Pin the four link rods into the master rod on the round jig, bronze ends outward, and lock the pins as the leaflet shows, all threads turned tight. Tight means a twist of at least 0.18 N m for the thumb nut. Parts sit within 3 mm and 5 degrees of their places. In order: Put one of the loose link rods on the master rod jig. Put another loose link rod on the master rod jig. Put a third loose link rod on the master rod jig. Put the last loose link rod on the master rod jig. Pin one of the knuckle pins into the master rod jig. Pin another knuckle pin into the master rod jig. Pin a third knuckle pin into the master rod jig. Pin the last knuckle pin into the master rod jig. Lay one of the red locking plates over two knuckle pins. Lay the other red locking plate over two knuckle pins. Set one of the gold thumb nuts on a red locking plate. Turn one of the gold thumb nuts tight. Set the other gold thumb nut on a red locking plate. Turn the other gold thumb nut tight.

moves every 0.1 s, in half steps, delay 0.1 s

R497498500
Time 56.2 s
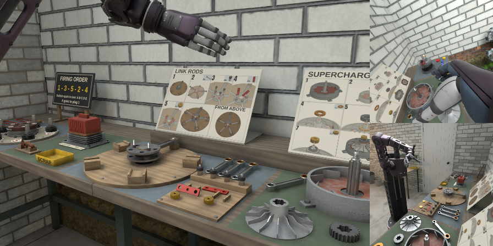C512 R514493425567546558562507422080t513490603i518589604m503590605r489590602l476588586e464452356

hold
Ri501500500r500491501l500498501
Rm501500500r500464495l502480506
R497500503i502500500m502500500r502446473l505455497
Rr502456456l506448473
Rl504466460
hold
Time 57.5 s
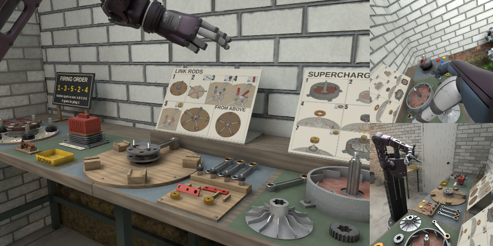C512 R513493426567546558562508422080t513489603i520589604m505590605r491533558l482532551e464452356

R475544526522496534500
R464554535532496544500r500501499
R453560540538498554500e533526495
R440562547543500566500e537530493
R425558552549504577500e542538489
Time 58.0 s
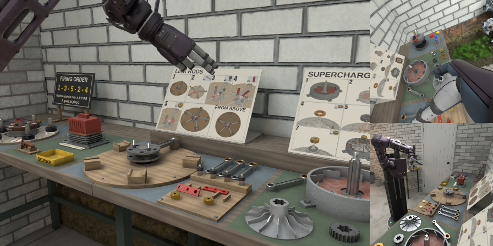C512 R507504433551550570557542429080t513489603i520589604m505590605r491534556l482533550e470457356

R414546554555508588500e549548485
R404530555560514599500
R400506553563520611500
R403476550562526622500
R413444544563534635500
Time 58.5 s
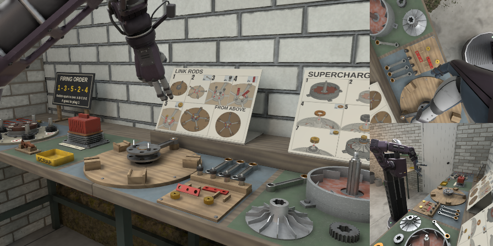C512 R483513447522538590490592463080t513489603i520589604m505590605r491534556l482533550e483471352

R435410532561538645500
R467382517558542653500
R503364500555538656500
R539364484555534653500
R569388472554526632500
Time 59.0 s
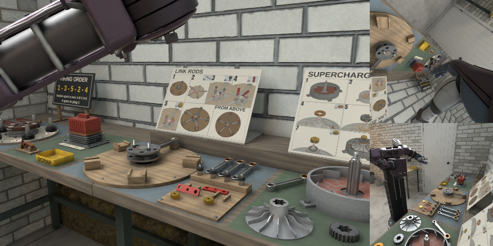C512 R473492452520518596407536512080t513489603i520589604m505590605r491534556l482533550e491485344

R591428466551524604500
R607464463546528580500e517606465
R622494456536536570500e508596461
R636518447527542565500e501590456
R646546435517548563500
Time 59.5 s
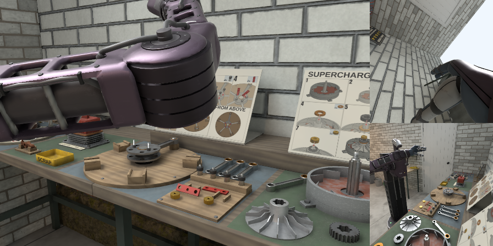C512 R499476443537502593424443531080t513489603i520589604m505590605r491534556l482533550e496512332

R647570424506550560500
R636590415496550558500e480574442
R619606408486546556500e476560441
R601622403476542554500e472552439
R580628401468536551500e469536436
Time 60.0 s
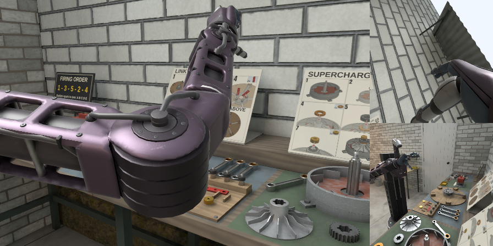C512 R533496423563528573476418552080t513489603i520589604m505590605r491534556l482533550e492528318

R555626399462528548500e468526438
R535618401460520542500e468516440
R520598403461516535500e469506445
R513578404462512526500e471498450
R510556407464508517500e471488450
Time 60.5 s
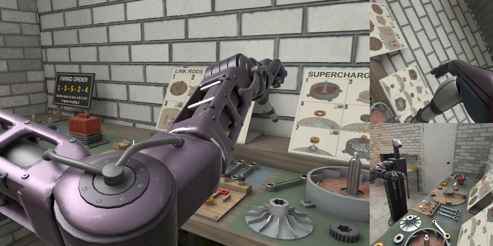C512 R544525398558567546515436575080t513489603i520589604m505590605r491534556l482533550e484531305

R506542411464504511500e475484458
R501530421466502510500e478482464
R495522432467498508500e483480472
R489516443470494506500e484474474
R483510451471490504500e486470475
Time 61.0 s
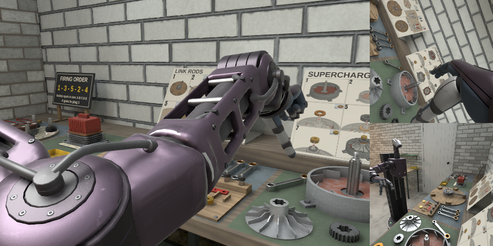C512 R544534378552582524521460589080t513489603i520589604m505590605r491534556l482533550e479527296

R481506461474488504500e491474484
R479502468476486506500e492472485
R480500475478486506500e496478493
R478498482481486503500e497476494
R481494488484486503500e497478494
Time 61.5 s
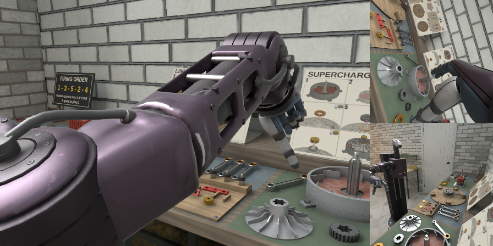C512 R540536369547587513512480597080t513489603i520589604m505590605r491534556l482533550e477521293

R479498492486486502500e499480496
R482496495489486502500
R485496498491488502500
R489498499493490501500
R492498500496494501500
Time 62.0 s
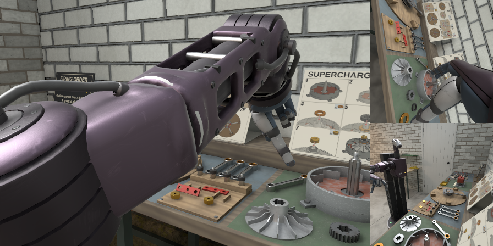C512 R536535367544589509501489599080t513489603i520589604m505590605r491534556l482533550e477518293

R494498500496496501500
hold
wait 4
R497498503
hold
hold
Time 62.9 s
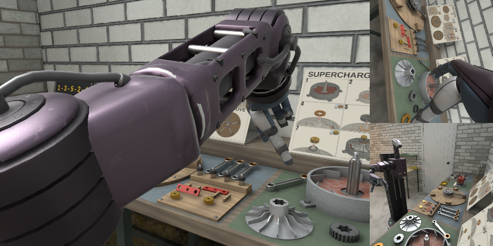C512 R535535367544590508499492600080t513489603i520589604m505590605r491534556l482533550e477517293

hold
Rt500510501i500487501m500489500
Rt500512501i500485501m500488500
Rt500513501i500487500m500488500
Rt500512500i500489500m500488500
Rt500512500i500488500m500488500
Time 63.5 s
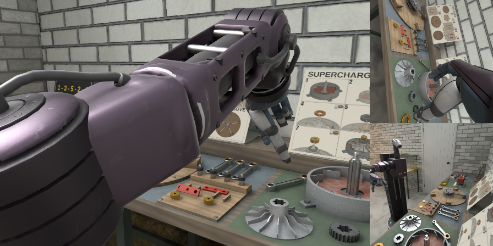C512 R535535367544590508499492600060t513502605i520574605m505577605r491534556l482533550e477517293

Rt500512500i500488500m500488500
Rt500511500i500490500m500488500
Rt500509500i500495500m500495500
Rt500503500i500497500m500495500
Rt500503500m500497500
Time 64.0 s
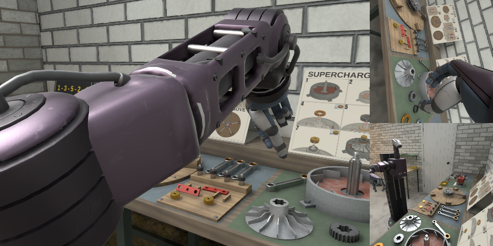C512 R535535367544590508499492600030t513517605i520559605m505561605r491534556l482533550e477517293

Rt500506499i500495499m500495499r500500499l500500499
Rt500502500i500499500m500499500l501500500
hold
Ri500502500
hold
Ri500501500
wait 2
B505497506
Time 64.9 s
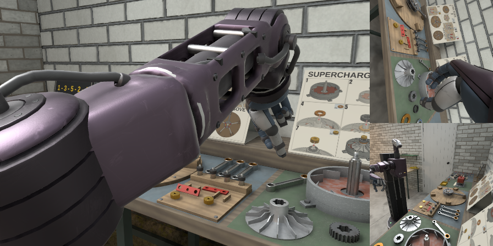C512 R535535367544590508499492600025t513521605i520558605m505558605r491534555l482533550e477517293

B514491518
B526484532
R508506506 B537478545
B546473555
R502502506500500500500 B553470563
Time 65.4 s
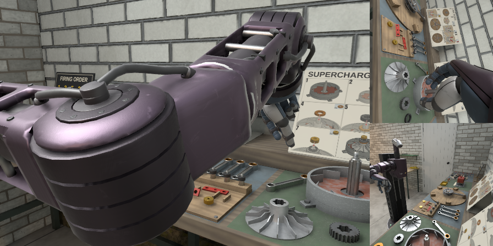C512 R547535385543590513489491599025t513521605i520558605m505558605r491534555l482533550e501517310

B557468568
B558467570
B556469568
B553470564
B545474555
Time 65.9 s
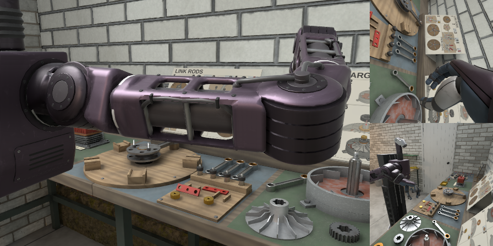C512 R568535436538590523465491593025t513521605i520558605m505558605r491534555l482533550e542517351

B536479545
B526484533
B515491518
hold
hold
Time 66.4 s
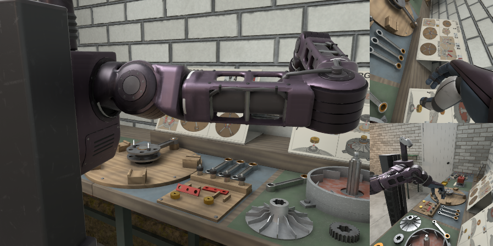C512 R574535463535590527454492588025t513521605i520558605m505558605r491534555l482533550e556517370

hold
hold
hold
hold
hold
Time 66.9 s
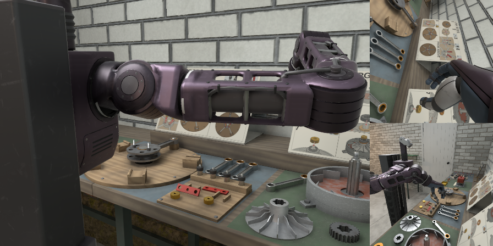C512 R574535462535590527454491588025t513521605i520558605m505558605r491534555l482533550e555517370

hold
E493499
E471495
E438489
E406483
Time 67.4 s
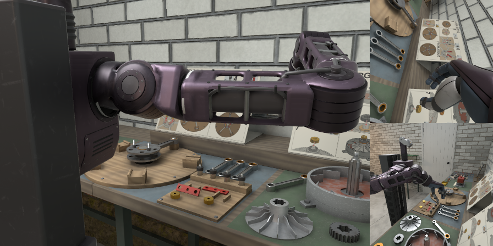C512 R574535462535590527454491588025t513521605i520558605m505558605r491534555l482533550e555517370

E387480
E389480
E411485
E445491
hold
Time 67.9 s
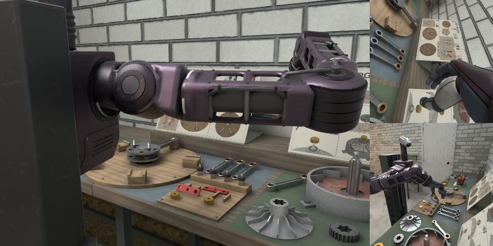C512 R574535462535590527454491588025t513521605i520558605m505558605r491534555l482533550e555517370

hold
hold
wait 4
R497500500
R498504499499500502500
R500506500499500504500
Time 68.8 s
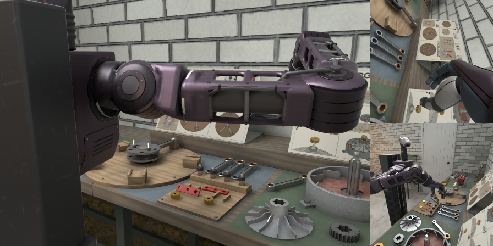C512 R574535462535590527454491588025t513521605i520558605m505558605r491534555l482533550e555517370

R500512500498502506500
R500514500498502506500
R498520499497502508500
R498522499497500510500
R497524500496500512500
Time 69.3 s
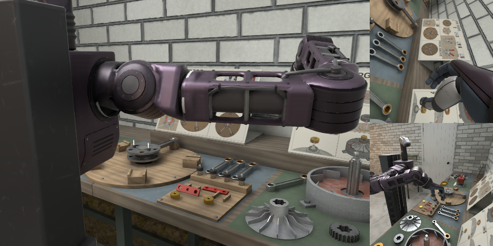C512 R574539462530592525456490589025t513521605i520558605m505558605r491534555l482533550e555518370

R498526503496500512500
R496530505494500513500
R492534507493500515500
R491534508495498516500
R486534512493498515500
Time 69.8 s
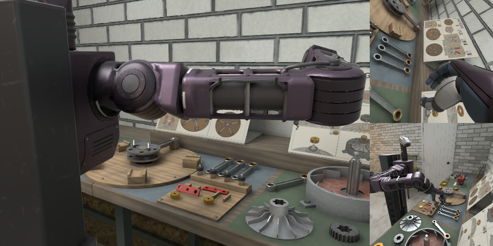C512 R573547463518596521456489589025t513521605i520558605m505558605r491534555l482533550e556514372

R484534513493496515500e499414527
R482532516493496515500
R486528517492498514500
R481530518490496515500
R480524522490492513500
